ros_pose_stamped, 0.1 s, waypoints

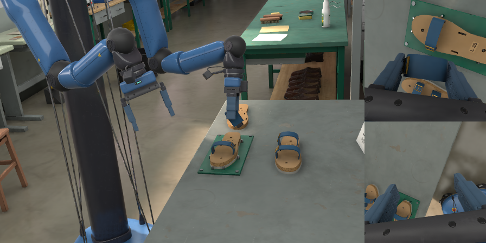R 594 21 274, 30 17 -94, -22 -94 -24, 94. L 457 346 159, 22 -24 -95, -75 58 -32, 68. Base. Camera 1748 -392 741, -85 37 -37, 43 90 -10
right_pose: {position: {x: 0.5935, y: 0.0208, z: 0.2739}, orientation: {x: -0.976, y: 0.130, z: -0.139, w: 0.104}}
right_gripper: {position: 0.0940}
left_pose: {position: {x: 0.4566, y: 0.3459, z: 0.1586}, orientation: {x: -0.431, y: 0.887, z: -0.159, w: 0.048}}
left_gripper: {position: 0.0682}
base: {forward: 0.0000, left: 0.0000, turn_left: 0.000}

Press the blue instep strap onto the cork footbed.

right_pose: {position: {x: 0.5933, y: 0.0214, z: 0.2738}, orientation: {x: -0.976, y: 0.130, z: -0.139, w: 0.104}}
left_pose: {position: {x: 0.4481, y: 0.3462, z: 0.1528}, orientation: {x: -0.515, y: 0.837, z: -0.184, w: 0.030}}
left_gripper: {position: 0.0503}
base: {forward: -0.0001, left: 0.0002, turn_left: 0.000}
